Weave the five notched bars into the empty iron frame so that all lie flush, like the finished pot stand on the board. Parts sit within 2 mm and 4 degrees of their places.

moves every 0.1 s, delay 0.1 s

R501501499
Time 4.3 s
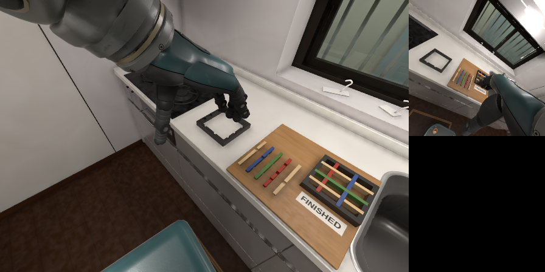C547 R495546300500600500582500557096t515488623i521606624m504606625r487607622l472604602e550493247 E556547

B500502501
B499506501
B499513502
B498520503
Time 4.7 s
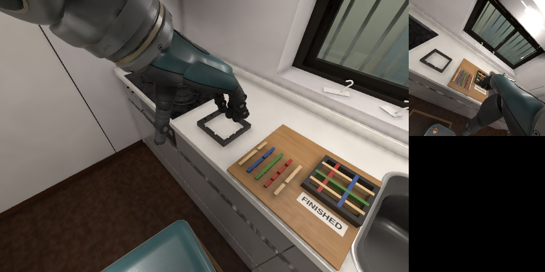C547 R495546300500600500582500557096t515488623i521606624m504606625r487607622l472604602e550493247 E556547

B497527504
B496533504
B496538504
B496543506
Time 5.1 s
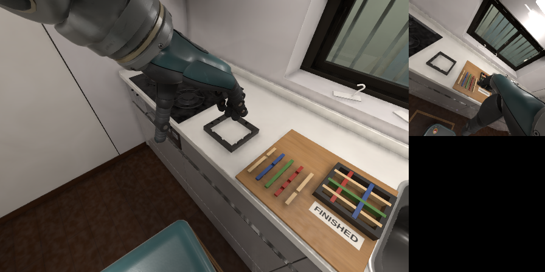C547 R495546302500600500582500557096t515488623i521606624m504606625r487607622l472604602e549493248 E556547

B495549506
B495552507
B494555506
B493558509
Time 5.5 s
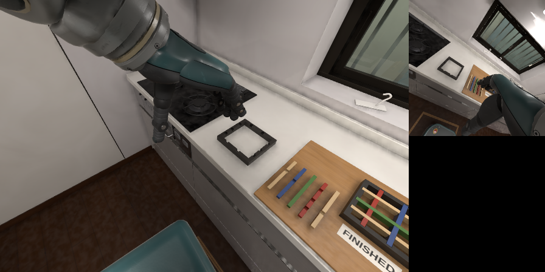C547 R494546302500600500582500557096t515488623i521606624m504606625r487607622l472604602e550493246 E556547

B493559508
B494561508
B494562508
B493562509
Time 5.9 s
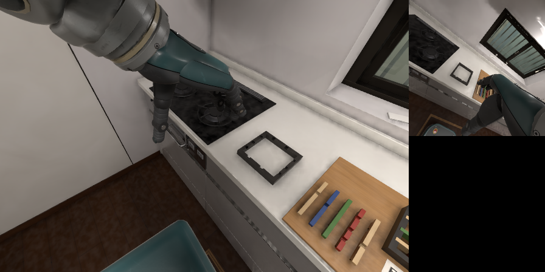C547 R494546302500600500582500557096t515488623i521606624m504606625r487607622l472604602e549493246 E556547

B493560509
B494559508
B494557507
B494556507
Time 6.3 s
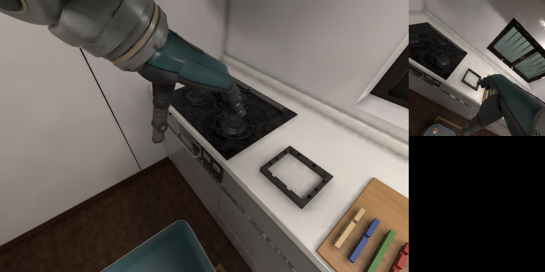C546 R494545302499600501582500557096t515488623i521606624m504606625r487607622l472604602e547493249 E556547

B494553508
B495549507
B496542506
B496536505
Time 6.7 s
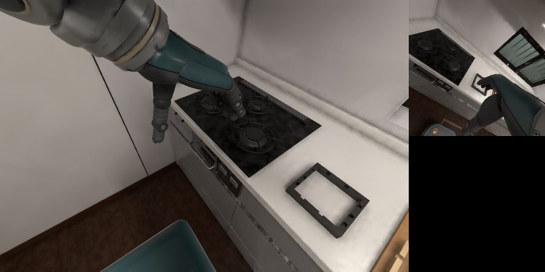C547 R494546301500600500582500557096t515488623i521606624m504606625r487607622l472604602e549493246 E556547

B497530504
R499500499 B497525503
B498520503
B498514502
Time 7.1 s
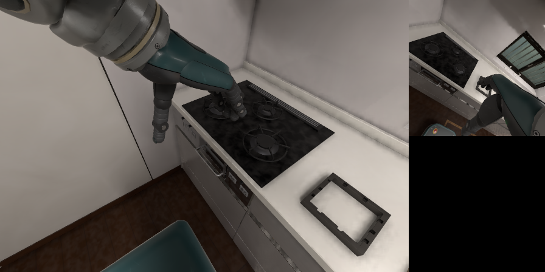C547 R494546302500600500582500557096t515488623i521606624m504606625r487607622l472604602e548493248 E556547

B499507501
hold
hold
hold
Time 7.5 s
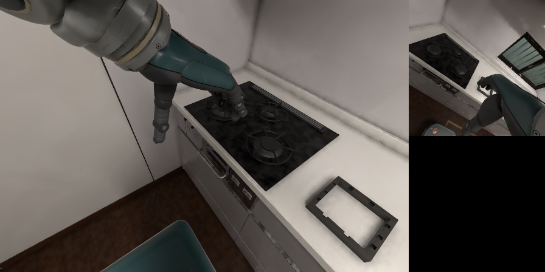C547 R495546301500600500582500557096t515488623i521606624m504606625r487607622l472604602e548493249 E556547

hold
hold
hold
hold
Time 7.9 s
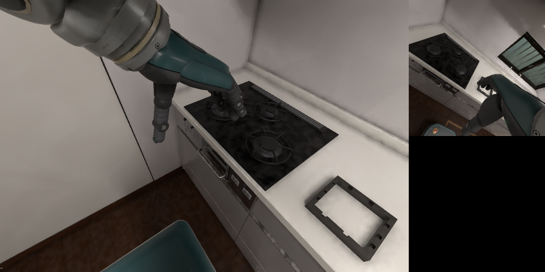C547 R494546302500600500582500557096t515488623i521606624m504606625r487607622l472604602e547493249 E556547

hold
E491500
E468500
E435500
E402501
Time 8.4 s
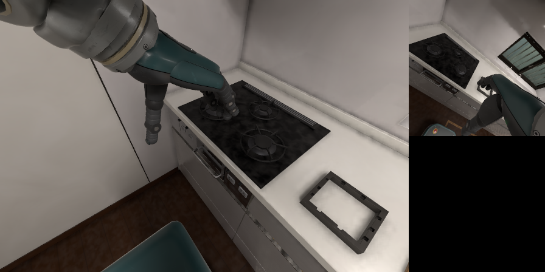C547 R489546301500600500578500562096t515488623i521606624m504606625r487607622l472604602e546493252 E552547

E376501
E362501
E362501
E377501
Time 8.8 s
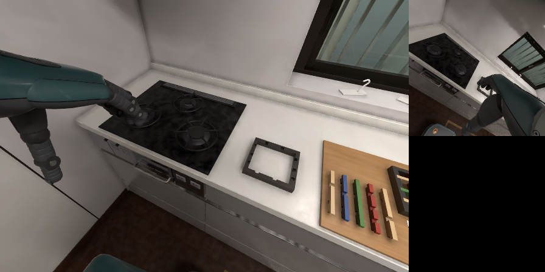C547 R456546287500600500537500593096t515488623i521606624m504606625r487607622l472604602e529493273 E522547

E404501
E441500
hold
hold
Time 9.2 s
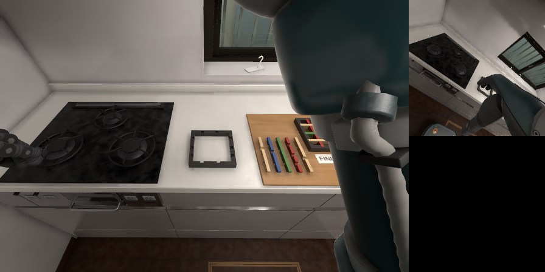C547 R437546266500600500498500600096t515488623i521606624m504606625r487607622l472604602e510493281 E499547

hold
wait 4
Ri499500500m500495500r500499500
Ri497500500m500471496r500482501l500495503
Ri496500500m501447477r501452490l503467506
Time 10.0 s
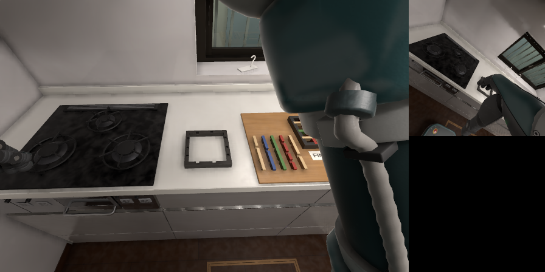C547 R436546265500600500496500600096t515488623i521606624m504605625r487606622l472604602e509493281 E498547

Ri495500500m502449460r502439461l507440489
Rm502471456r502458450l507444459
Rl502473455
Rm500499490r501498482l501496474
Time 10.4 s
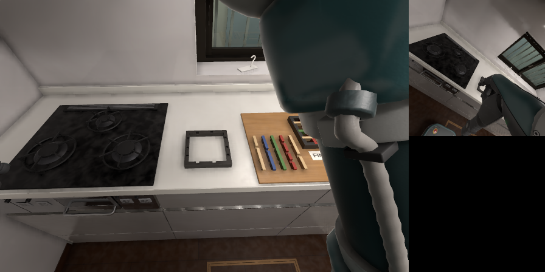C547 R436546265500600500496500600072t515488623i515605624m506545586r489542585l478542589e509493281 E498547

Rm500499497
Rr500500495l500500496
Rr500500498l500501497
Rl500501497
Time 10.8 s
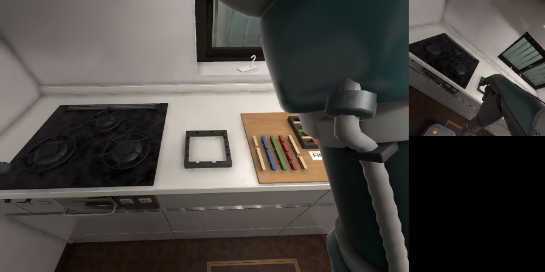C547 R436546265500600500496500600072t515488623i515605624m506543574r490540567l479539562e509493281 E498547

hold
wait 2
R505500501500501500500t500503501i500492502
R510500505500503500500t500508502i500486502
R519500511500506500500t500511501i500484501
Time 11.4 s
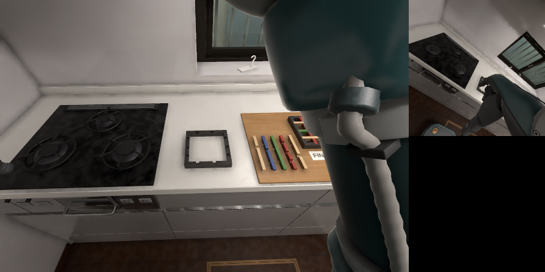C547 R438546266500600500497500600067t515489624i515600625m506543574r490540566l478539560e510493282 E498547

R528500517500509500500t500512500i500489500
R539499524500512500500t500510500i500490500e535496510
R547500530500514500500t500511500i500488500e546488501
R551500532500515499500t500512500i500489500e555478486
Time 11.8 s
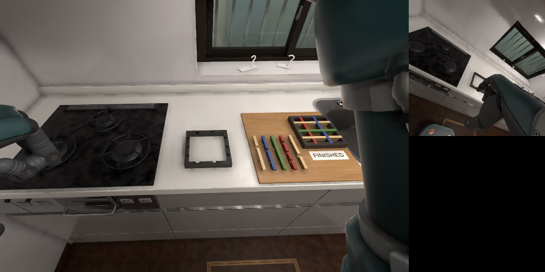C547 R451546275499600500512501599044t515504625i515583626m506543574r490540566l478539560e520492286 E498547

R552499532500516499500t500510500i500488500e554480481
R552499532501516500500t500510500i500488500e550493491
R551502533501516500500t500509500i500494500e546504503
R551509534500516499500t500510500i500495500e543510508
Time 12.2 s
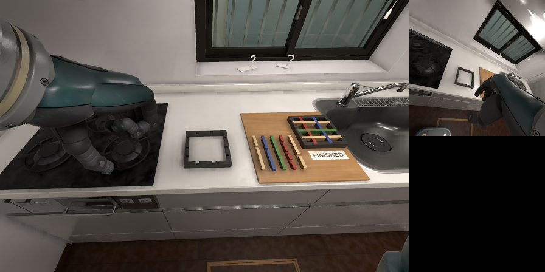C547 R473546290499600500535500594023t515517625i515568626m506543574r490540566l478539560e543485281 E498547

R551516534500516499500e541508500
R551524533500517499500t501509498i502487497m500500499r500500499l501500499e538507495
R550531532501517499500t500502500i500499500m500501500r500501500l501500500e535512501
R550538533501516499500t500504499i500497499e533520509
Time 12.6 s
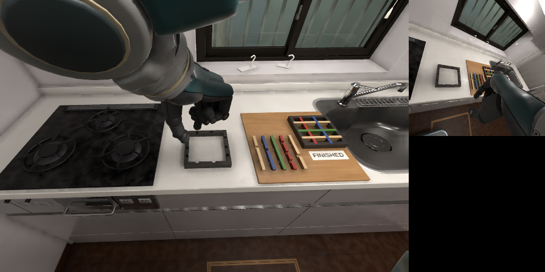C547 R496554304499600499557501582008t516528624i516560624m506543573r490540566l479539559e561489281 E498547

R550543534500516499500t501515496i502489496m500500498r500501498l500500498
R550545534500516499500t499501500i499503500m500500501r500499500l500499500
R550545533501516499500m500500501r500499500
R550544533501516499500r500500501l500500501
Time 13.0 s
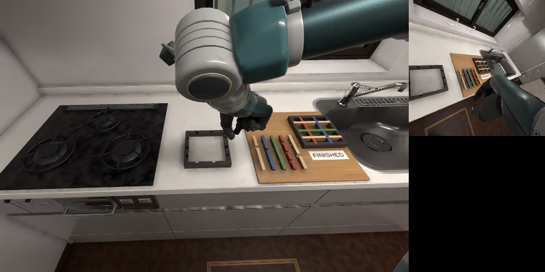C547 R518573319499600499575501567002t516534623i516559624m506544574r490540565l479539559e575499286 E498547

R550544534501516500500
R550544534501517500500
R551545534501517499500
R550544535501516499500
